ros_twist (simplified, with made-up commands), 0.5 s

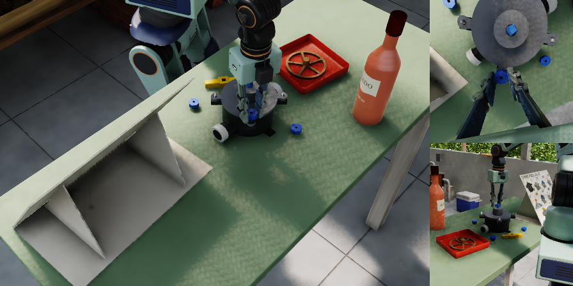R 368 -409 111, 1 0 -100, 69 73 0, 25. Camera 590 -1219 992, -23 60 -77, 93 36 0

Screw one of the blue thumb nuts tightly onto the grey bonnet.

twist: {linear: {x: 0.000, y: 0.001, z: -0.016}, angular: {x: 0.00, y: 0.00, z: 0.00}}
gripper: {position: 0.019}
